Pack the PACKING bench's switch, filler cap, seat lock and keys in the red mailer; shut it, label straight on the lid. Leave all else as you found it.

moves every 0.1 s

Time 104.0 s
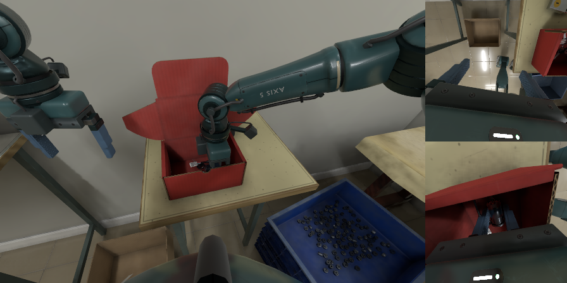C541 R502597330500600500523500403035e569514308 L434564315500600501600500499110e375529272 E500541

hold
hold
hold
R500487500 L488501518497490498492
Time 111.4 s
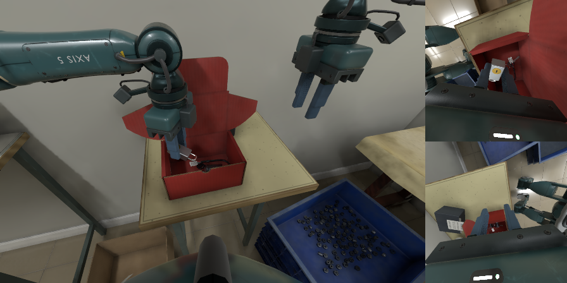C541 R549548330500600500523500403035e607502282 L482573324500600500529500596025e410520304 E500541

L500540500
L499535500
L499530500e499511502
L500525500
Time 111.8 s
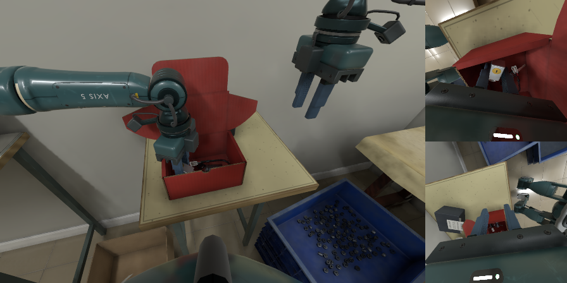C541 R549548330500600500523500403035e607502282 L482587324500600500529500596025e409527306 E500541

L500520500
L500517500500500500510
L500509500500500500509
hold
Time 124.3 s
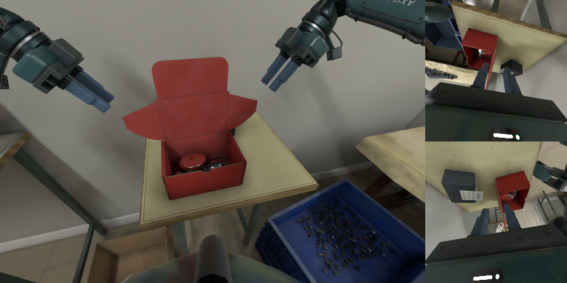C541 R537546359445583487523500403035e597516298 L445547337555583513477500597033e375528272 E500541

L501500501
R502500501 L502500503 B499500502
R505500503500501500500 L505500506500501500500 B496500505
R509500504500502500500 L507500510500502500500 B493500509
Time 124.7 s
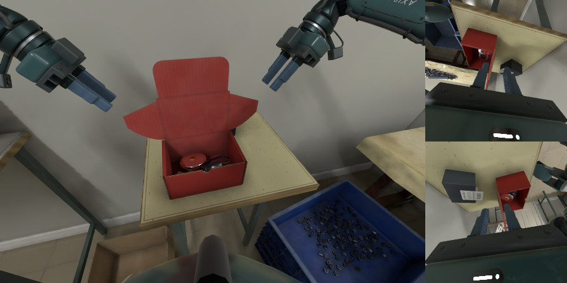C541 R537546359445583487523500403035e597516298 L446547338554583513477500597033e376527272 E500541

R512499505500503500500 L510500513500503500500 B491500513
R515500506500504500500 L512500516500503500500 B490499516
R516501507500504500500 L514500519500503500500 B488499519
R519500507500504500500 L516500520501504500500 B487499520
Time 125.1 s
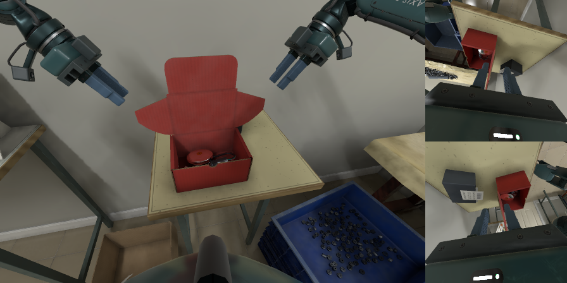C541 R544546362445583490518500402035e599516298 L451547345555583510482501598033e381526280 E500541

R520500507500504500500 L517500520501504500500 B486499521
R520500507500504500500 L518500521500504500500 B486499522
R520501507500504500500 L518500521500504500500 B486499522
R518500506500504500500e502497498 L517500519500504500500 B486499520
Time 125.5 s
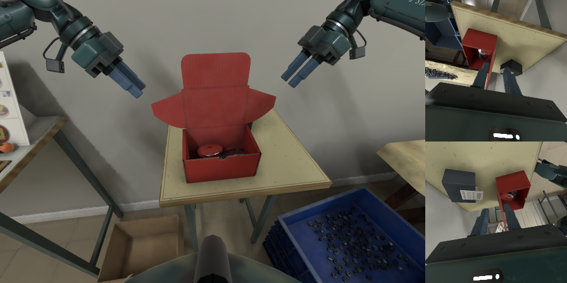C541 R552546365444583493512500401035e600517297 L459547354556583506488500599033e389524290 E500541

R516500505500503500500 L515500517500503500500 B487499518
R515499505500503500500 L514500515501503500500 B489499516
R513500504500503499500 L511500512501503500500 B492499514
R509501503 L508500509 B494500510
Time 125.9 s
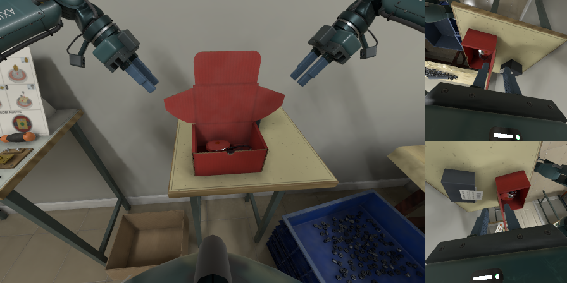C541 R559546367444583496507500400035e601517296 L465546360556583504493500600033e396523297 E500541

R505500501500501500500 L505500505e506495504 B496500506
R502500500 L502500502500500500500
hold
hold
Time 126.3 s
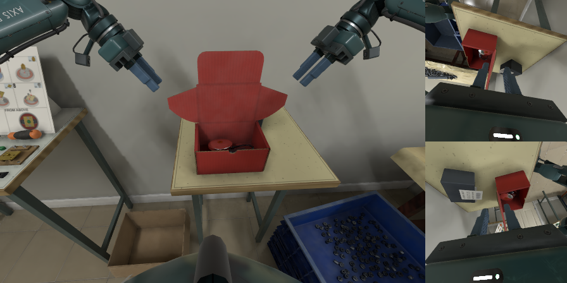C541 R560546367444583496506500400035e601517296 L466547361556583504494500600033e398522298 E500541

hold
L500500500
hold
hold
R498502500 L501502500
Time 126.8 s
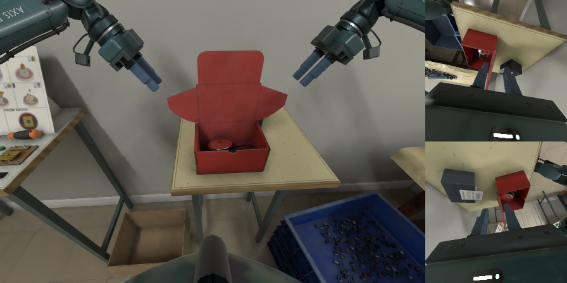C541 R560546367444583496506500400035e601517296 L466547362556583504494500600033e398522298 E500541

R491512499 L507512499
R483522498 L513523498
R481526498 L516527499
R483524498 L516525500
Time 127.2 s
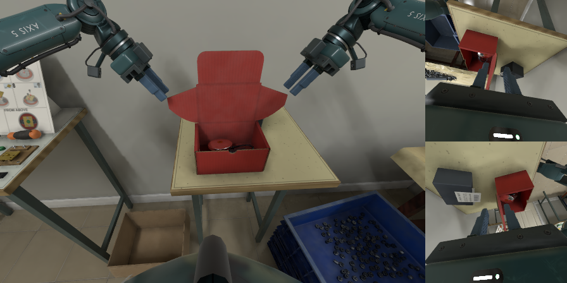C541 R554554366444583496506500400035e603520296 L471554361556583504494500600033e398526299 E500541

R487520499 L514520501
R490516499500500500465 L511515501500500500467
R494509500 L506508501
hold
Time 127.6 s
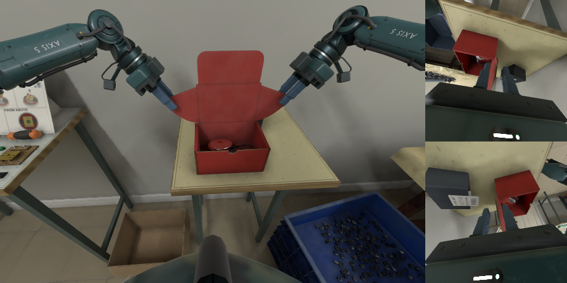C541 R550561366444583496506500400024e603522296 L475561361556583503494500600022e400528300 E500541

hold
hold
hold
hold
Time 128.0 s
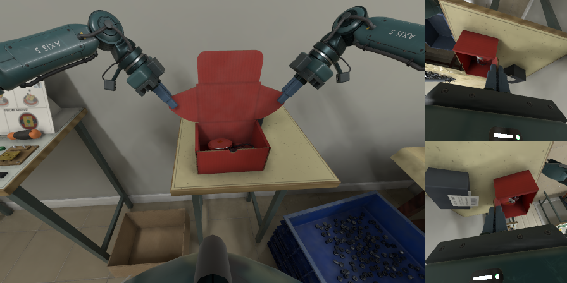C541 R550561366444583496506500400003e603522297 L476561361556583503494500600002e400528300 E500541

hold
R500499499501501500500 L499500499500499500500
R500499496501508500500 L500500496500493500500
R500499492500515500500 L501500492500486500500
R500500490500518500500 L502500490500482500500
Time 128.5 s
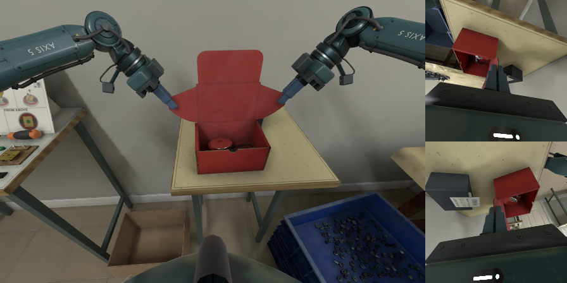C541 R550561364444583503495500400002e608522293 L476561360555583510483500599002e397528298 E500541

R499499490500518500500e518492480 L502500490499482500500
R498499491500518500500 L503500491499482500500
R497499491500518500500 L503500491499482500500e494487491
R497500491500518500500 L504500492499481500500e496486492
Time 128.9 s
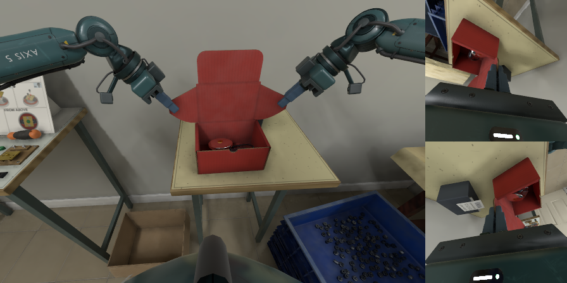C541 R549561361446583516472500404002e615519284 L477561356552583522461500592002e392524293 E500541

R497500491500518500500 L505500492500481501500
R496499492500518500500 L505500492500482501500
R495499492500518500500 L505500493499482500500
R494499492500518500500 L506500493499481500500
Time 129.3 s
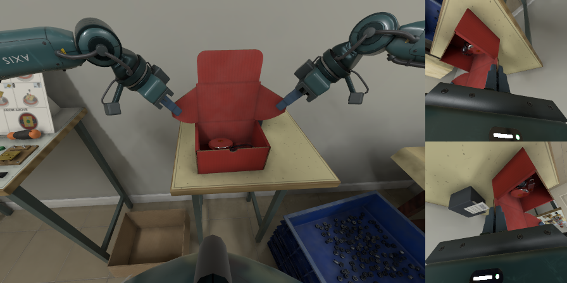C541 R547561356454583531444500417002e618516279 L479561352543582537435500576002e392519291 E500541

R494499492500518500500 L507500493499481501500
R494499493500518500500e498486494 L507500494499482501500
R493499494500518500500e495482495 L507500494499482500500
R492499494500518500500 L508500495500481500500
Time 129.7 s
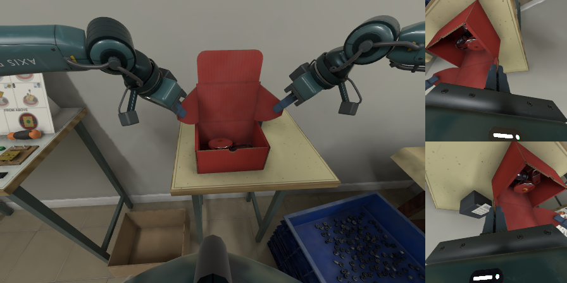C541 R544561353464583542424500435002e617510276 L482561349532583547417500556002e396514292 E500541

R492499494500518501500 L508500495500481501500
R493499495500518501500 L509500496499482501500
R492499495500518500500e489487504 L508500497499482500500
R491499496500518500500e488491508 L508500497499482500500
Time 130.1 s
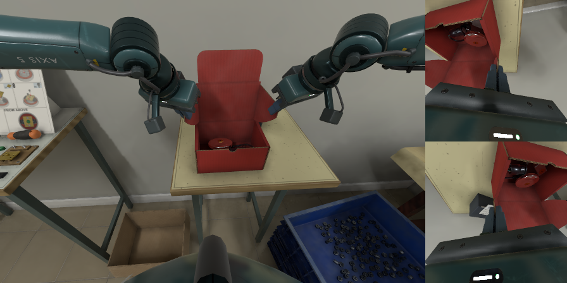C541 R541561351474583550411500454002e612503277 L486561348520583553406500535002e404508296 E500541

R491499497500519500500 L509500497500481501500
R491500497500519501500 L509500498500481501500
R491500497501518501500 L509500499500482500500e528488507
R491501497503518501500 L509502498502482500500
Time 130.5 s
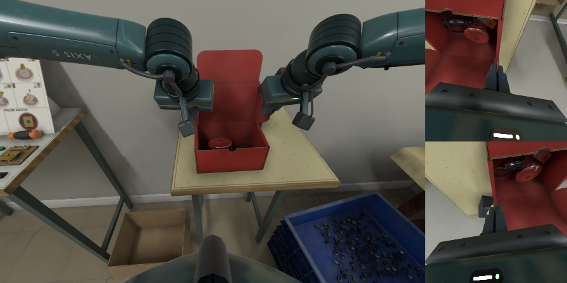C541 R537561350488583555402500479002e605498281 L490561347505583556400500509002e416503300 E500541

R491502496506518501500 L508504497506482500500
R496506493512512501500 L505507494512488501500
R500509492516505501500e502505502 L501510492516495502500
R502511491517501501500e509515506 L500512491518499502500
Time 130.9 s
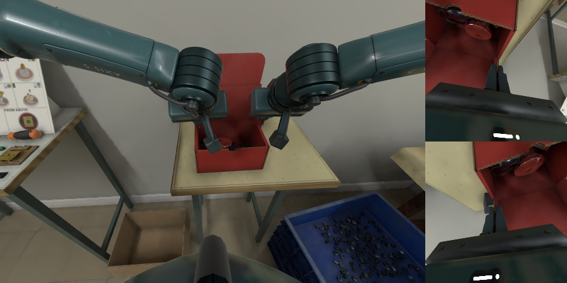C541 R534563347499573569400500498002e601496283 L493564345493573568401501489002e425500301 E500541

R502512492517501501500 L499512492518499502500
R502513493518501502500 L499513493518499502500
R502514494517501501500 L499514494518499502500
R502514495517502501500 L499514495518499502500e530507508
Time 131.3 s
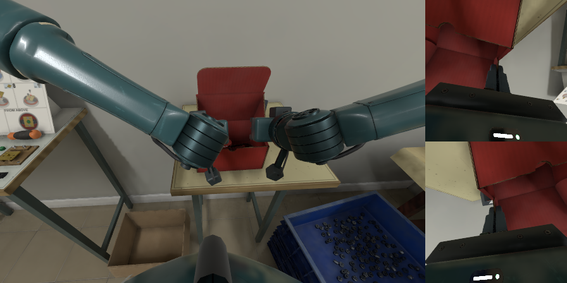C541 R535569344497551586400498497002e602504289 L493569342492552585401502490002e433502304 E500541

R501513496515502501513 L499514495516499501500
R501508497509501501500 L499509496510499501500
Re496502504
R500501499
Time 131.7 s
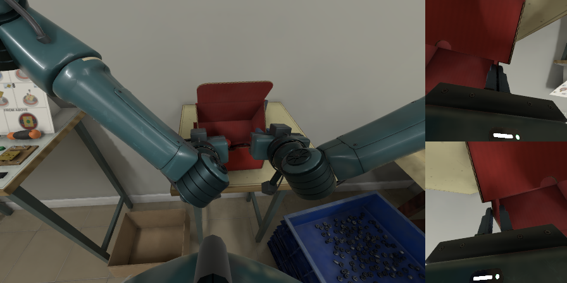C541 R535572343497537593400497498015e599509294 L493573340491538592401503489002e442504306 E500541

R500499499498500500500
R501492494493500499500
R501483489487500499500
R501478485484500499500
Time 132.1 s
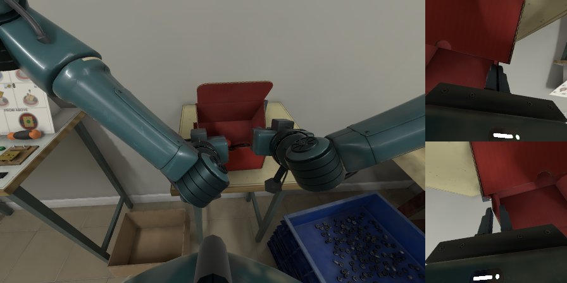C541 R535570341497543590400498498015e601505290 L493573340491538592401503489002e442504306 E500541

R502478485484499499505
R506483492487491498500
R510489500492484497500e539515468
R509495502497487498500
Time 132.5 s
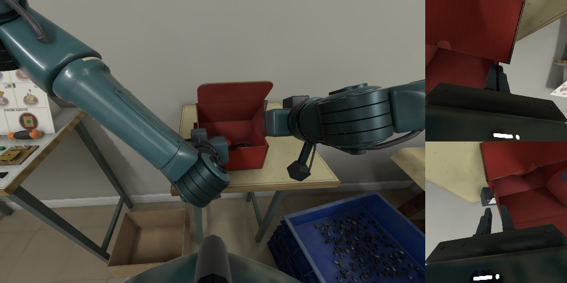C541 R538561337489562578401500487020e612502276 L493573340491538592401503489002e442504306 E500541

hold
R500500500500499500500
hold
hold
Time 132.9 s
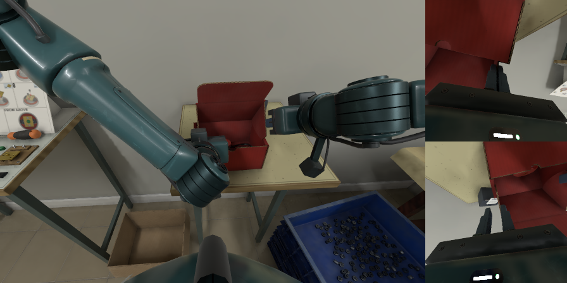C541 R538560337486562577402500482020e615505274 L493573340491538592401503489002e442504306 E500541

hold
R505497506497490498504
R511493510495480497508e527524476
R515490509495476498500e528527473
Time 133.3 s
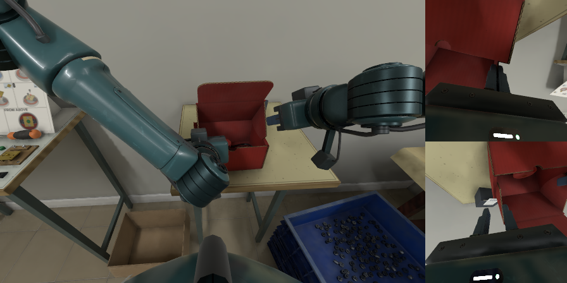C541 R541559339477566572405501468028e621509269 L493573340491538592401503490002e442504306 E500541

R515490505495477497505e520520477
R513489504495477496500e512512484
R511488505495477496511
R507485510496477496500
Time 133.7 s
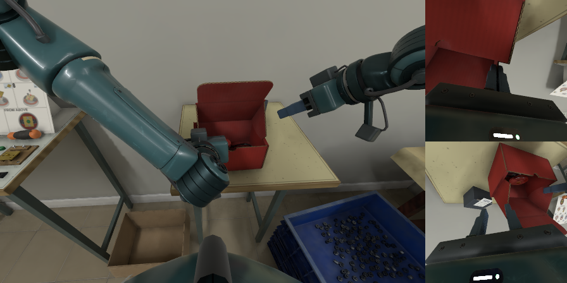C541 R546555341460571558419501442038e627515262 L493573340491538592401503489002e442504306 E500541

R502484514496477495512
R499482517496477494500
R498481518497477494511
R497481518497477494500
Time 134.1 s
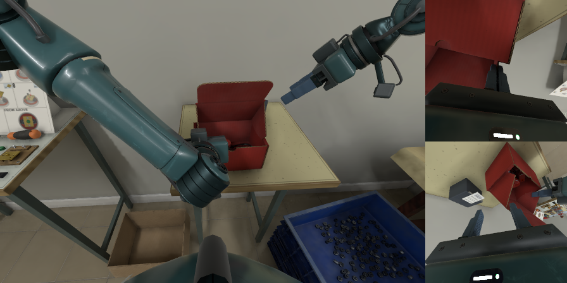C541 R547546349448578535446502416063e622513271 L493573340491538592401502489002e442504306 E500541

R497481518497478494512
R495481518497478494500
R491483516497478494503
R475490510497481493500e461487531
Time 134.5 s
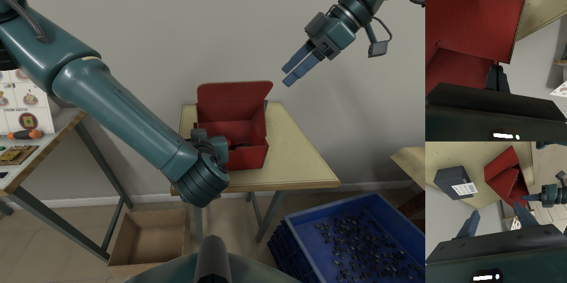C541 R545539356447583515473500404076e609509285 L493573340491538592401502489002e442504306 E500541

R460497504497484493500e458487528
R452501500498486493500e458490525
R450504498498488494500e458493522
R450505497498489494500
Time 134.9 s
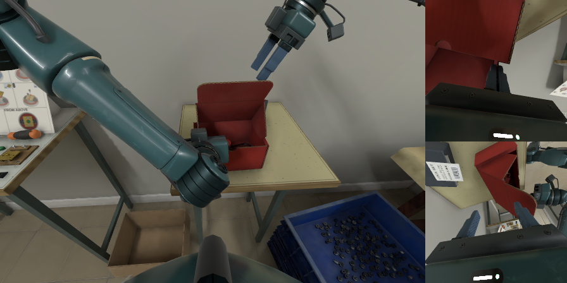C541 R528538357454589499497498400076e591504296 L493573340491538592401502489002e442504306 E500541

R454505495498490494500
R472507488498494497500
R491510481497498499500
R502511482496500500500
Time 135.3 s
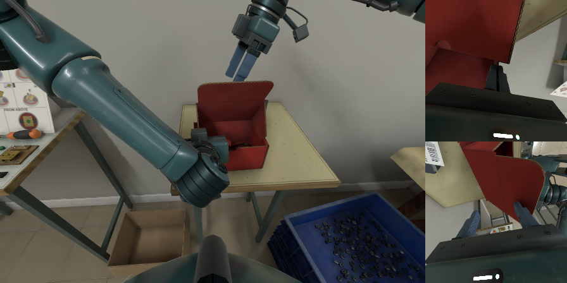C541 R512541353460591491508494401076e582504300 L493573340491538592401502490002e442504306 E500541

R502513486494500500500
R501517489492500500500 L499500501
R502519491491500499500
R502520493490499499500
